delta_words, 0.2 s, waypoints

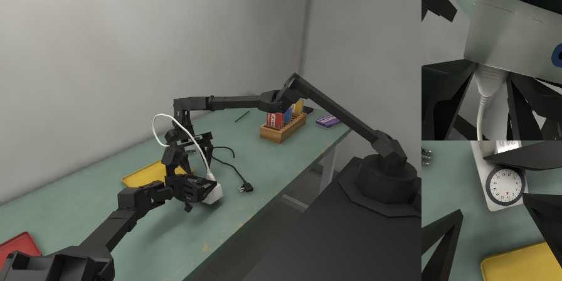R -63 463 665, 21 87 -44, -74 -16 -66, 66. L -27 463 601, 76 26 60, -65 27 71, 31. Camera 532, -3 48 88, 100 5 0

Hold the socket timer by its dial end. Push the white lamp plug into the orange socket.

R right 27 up 15 away 32 tipaway 2 tipright 1 L tipaway 0 close 5
